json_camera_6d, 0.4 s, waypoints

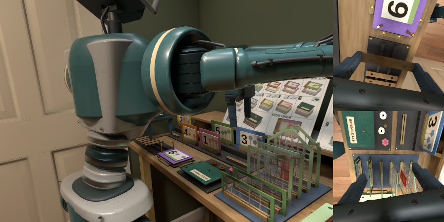R 251 25 726, 14 96 25, 69 -28 67, 94. L -28 116 1067, 8 98 20, -86 17 -48, 104. Base. Camera 409, -7 -98 -20
{"right": {"position": [0.251, 0.025, 0.726], "rotation": [-0.709, -0.085, 0.700, 0.692, -0.275, 0.667], "gripper": 0.094}, "left": {"position": [-0.028, 0.116, 1.067], "rotation": [0.503, 0.139, -0.853, -0.861, 0.167, -0.481], "gripper": 0.104}, "base": [0.000, 0.000, 0.000]}

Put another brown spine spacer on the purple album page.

{"right": {"position": [0.251, 0.025, 0.726], "rotation": [-0.709, -0.086, 0.700, 0.692, -0.276, 0.667], "gripper": 0.094}, "left": {"position": [-0.011, 0.118, 1.036], "rotation": [0.503, 0.136, -0.854, -0.861, 0.168, -0.480], "gripper": 0.090}, "base": [0.000, 0.000, 0.000]}
